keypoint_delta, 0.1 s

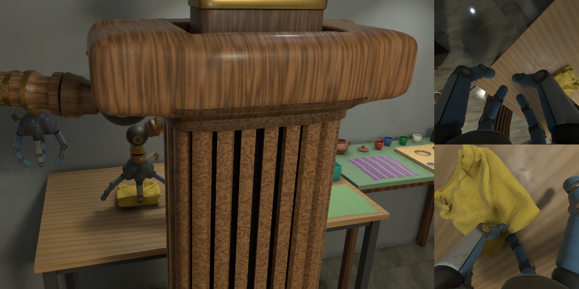R -291 830 1504, -3 99 11, 23 11 -97, 2, tips 0 -11 179, 138 0 161, -1 11 178, -140 0 161. L -601 613 1358, 0 100 0, -29 0 96, 20, tips 0 30 179, 47 0 179, 0 -9 179, -47 0 179. Base. Camera 872, 1 37 93, 100 -3 0

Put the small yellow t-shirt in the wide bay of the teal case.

R499488502501501495499500504t500503499i502500499m500492496r501500500 L500500500501500496499500504t500499500i500500500m500500500r500500500 B500500500
